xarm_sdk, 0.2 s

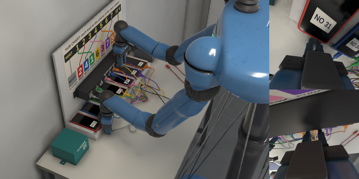R 638 -286 955, 0 0 -100, 0 -100 0, 27. L 536 56 795, 0 0 -100, 36 -93 0, 15. Base. Camera -88 1055 2106, 33 -68 -66, -90 -44 1
right.set_servo_cartesian([638.1, -286.0, 955.4, -179.8, -0.1, 0.1])
right.set_gripper_position(242)
left.set_servo_cartesian([535.6, 56.4, 795.4, -179.9, -0.3, 20.9])
left.set_gripper_position(133)
base.move(0.0, 0.0, 0.0)

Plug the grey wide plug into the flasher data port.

right.set_servo_cartesian([626.2, -286.1, 968.1, -179.8, -0.1, 0.1])
left.set_servo_cartesian([535.9, 56.7, 794.1, -179.9, -0.2, 20.9])
left.set_gripper_position(0)
base.move(0.2, 0.0, 0.0)
